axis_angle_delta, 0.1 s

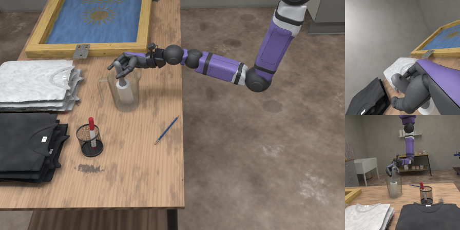R 592 -73 1043, 76 56 -33, 59 -81 -1, 26, tips 16 16 123, 16 80 123, 7 34 78, -8 30 72, -18 31 64. Base. Camera 350 974 1879, 2 -70 -72, -100 0 -3

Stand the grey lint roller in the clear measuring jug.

position: -0.1 0.0 0.5; gripper: 2.7; thumb: 0.0 0.0 0.0; index: 0.0 0.1 0.0; middle: 0.0 0.1 0.6; ring: 0.0 0.1 0.3; little: 0.0 0.0 0.5
base: 0.0 0.0 0.0
